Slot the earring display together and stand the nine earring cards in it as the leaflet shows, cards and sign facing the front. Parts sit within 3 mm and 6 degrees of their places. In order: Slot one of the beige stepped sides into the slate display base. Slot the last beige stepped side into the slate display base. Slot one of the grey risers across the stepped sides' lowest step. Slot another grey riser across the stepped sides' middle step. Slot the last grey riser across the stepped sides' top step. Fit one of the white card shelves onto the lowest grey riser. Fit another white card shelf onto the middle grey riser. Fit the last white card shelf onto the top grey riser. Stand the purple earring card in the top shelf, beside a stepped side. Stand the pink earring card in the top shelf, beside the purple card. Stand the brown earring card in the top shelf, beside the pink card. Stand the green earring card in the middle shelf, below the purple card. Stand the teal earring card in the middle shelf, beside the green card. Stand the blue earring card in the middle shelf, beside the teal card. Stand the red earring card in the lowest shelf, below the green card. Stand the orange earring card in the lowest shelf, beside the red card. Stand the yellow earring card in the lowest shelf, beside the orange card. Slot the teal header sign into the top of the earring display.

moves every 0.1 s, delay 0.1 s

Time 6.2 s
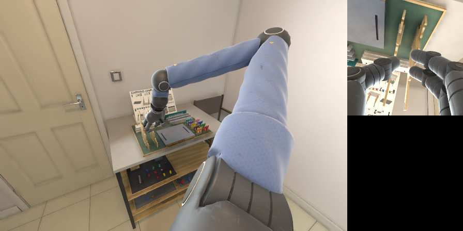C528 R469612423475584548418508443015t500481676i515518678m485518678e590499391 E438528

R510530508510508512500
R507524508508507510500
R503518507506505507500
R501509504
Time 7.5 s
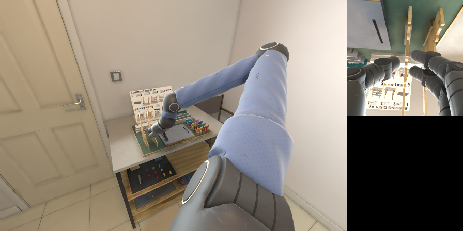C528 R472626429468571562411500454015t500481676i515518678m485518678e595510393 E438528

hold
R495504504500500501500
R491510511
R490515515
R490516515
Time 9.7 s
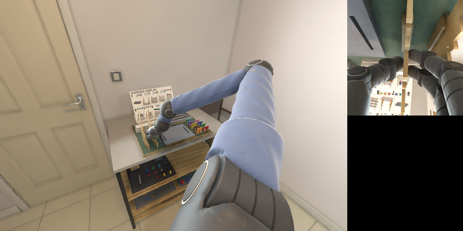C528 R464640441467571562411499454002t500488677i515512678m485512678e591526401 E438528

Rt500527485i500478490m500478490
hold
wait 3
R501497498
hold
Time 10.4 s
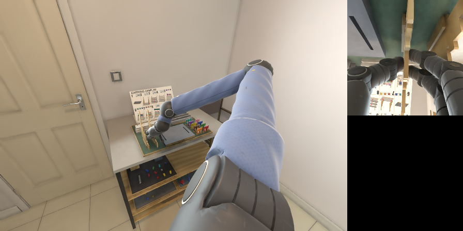C528 R464640441467571562411499454000t500489676i515511678m485511678e591526401 E438528

hold
R500498499501500500500
hold
R500496499
R500487498
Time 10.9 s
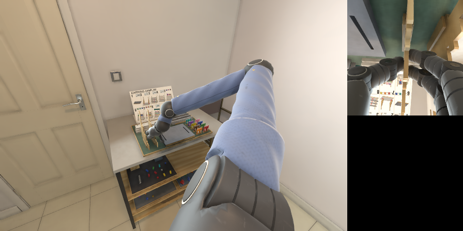C528 R464639441467571562411499454000t500489676i515511678m485511678e592526401 E438528

R501479499
R507479502500500502500
R515485506500500504500
R529489512500499505500
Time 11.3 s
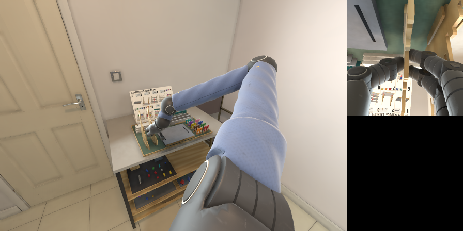C528 R466633442466571562411499454000t500489676i515511678m485511678e594520398 E438528

R541493518499499506500
R548493522499499507500
R551495523499499507500
R551497523500499506500
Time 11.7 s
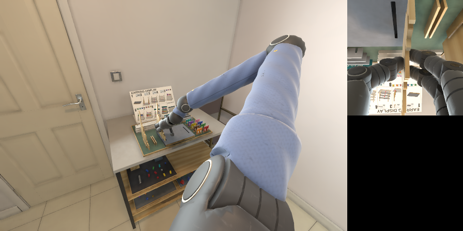C528 R481631450461569561412491454000t500489676i515511678m485511678e603503384 E438528

R551498523500499506500
R551498523500499506500
R551498523500499505500
R551498523499500505500
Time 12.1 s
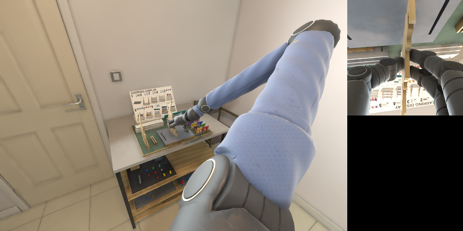C528 R502630460454565560414482453000t500489676i515511678m485511678e612495372 E438528

R550499523499500506500
R547501521500499507500
R542503519500499506500
R529505513500500505500
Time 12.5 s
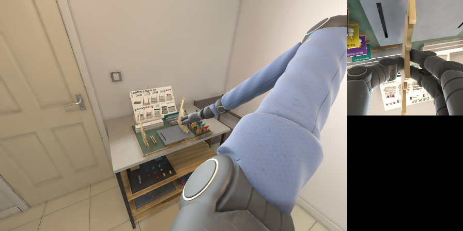C528 R523631471448562559416474452000t500489676i515511678m485511678e618494366 E438528

R516507507500500503500
R506504502
R501500500500501500500
hold
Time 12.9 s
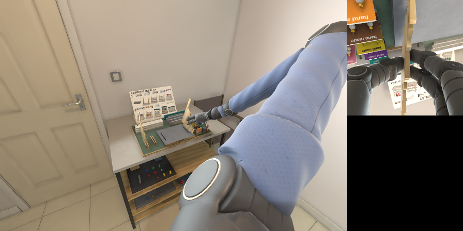C528 R531634475444559558418469452000t500489676i515511678m485511678e620497365 E438528

hold
hold
R499499499
R499499500
R499499500
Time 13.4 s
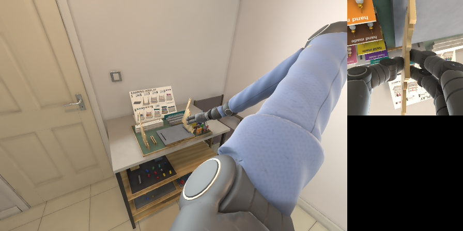C528 R531634475445560558417469453000t500489676i515511678m485511678e620497365 E438528

Rt500525486m500478489
hold
hold
R497501499500499502500
R495504498500497503500
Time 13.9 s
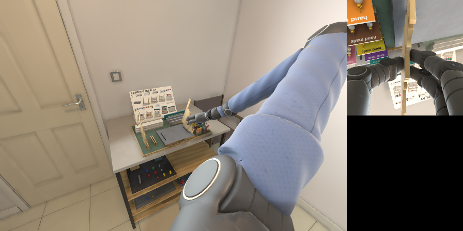C528 R531634475445560558417470453000t500489676i515511678m485511678e619497365 E438528

R497504499
R499501499
R501499499501500499500
R501498499502499497500
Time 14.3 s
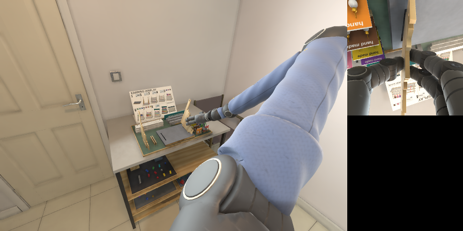C528 R530636475442558557419467451000t500489676i515511678m485511678e620500367 E438528

R497497497504499494500
R492497495505500490500
R491498495506501487500
R490499495505502488500
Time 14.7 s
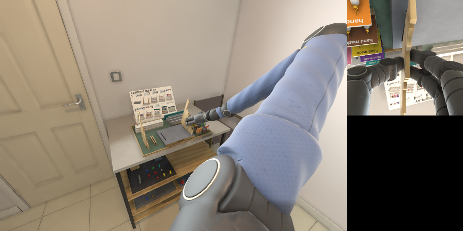C528 R529636474447560559417477449000t500489676i515511678m485511678e618497367 E438528

R494499496503501492500
R498499498501500497500
hold
hold
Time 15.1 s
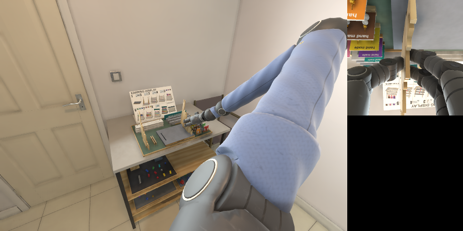C528 R527636473455563563415490449000t500489676i515511678m485511678e615495369 E438528

R498499498500500498500
R497499497499500495500
R497500498498500495500
R497501500497500496500
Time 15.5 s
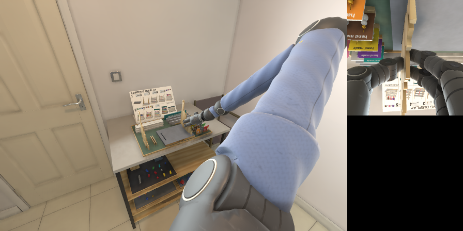C528 R526636473457565562414492449000t500489676i515511678m485511678e614494369 E438528

R497502501497500497500
R498502502497500498500
R499502501
R499501500499500499500
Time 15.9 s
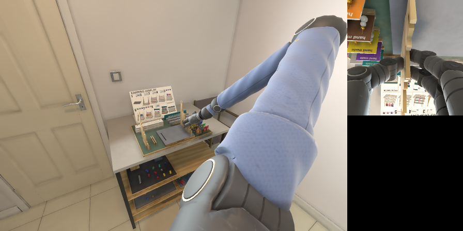C528 R525638474460570559414494449000t500489676i515511678m485511678e611493371 E438528

hold
hold
Rt500519490i500483492m500483492
Rt500507497i500494498m500494498
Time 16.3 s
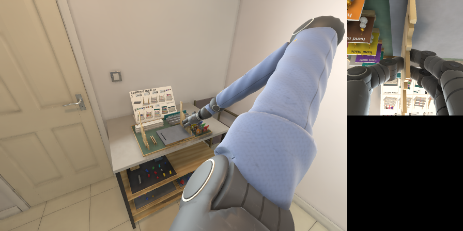C528 R525639474461571559414495449000t500489676i515511678m485511678e611493372 E438528

Rt500499500i500501500m500501500
Rt500498500i500502500m500502500
Rt500497500i500503500m500503500
R500499499t500496500i500504500m500504500
Rt500494500i500505500m500505500
Rm500503500
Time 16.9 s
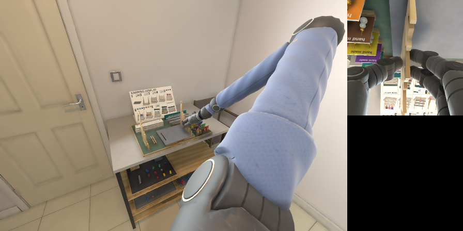C528 R525639474461571559414495449009t500484676i515515678m485515678e611493372 E438528

Rt500497500i500502500m500502500
hold
hold
hold
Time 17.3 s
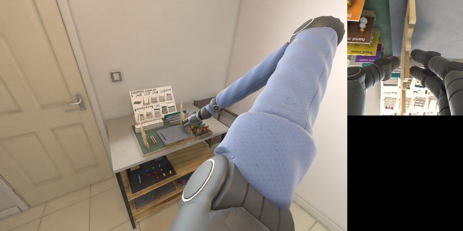C528 R525639474461571559414495449015t500480676i515518678m485518678e611493372 E438528

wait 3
R501498498
hold
R500498499
hold
R500497498t500496500i500504500m500504500
R504490492t500494500i500507500m500507500
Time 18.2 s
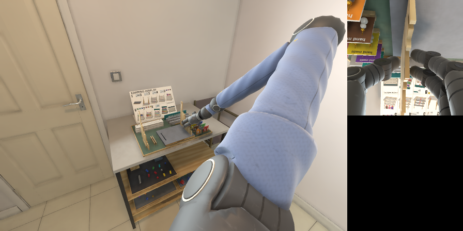C528 R525639474461571559414495449015t500480676i515518678m485518678e611493372 E438528

R509482485t500494500i500506500m500506500
R512476481
R512475479t500504500i500495500m500495500
R506481482i500495500m500495500
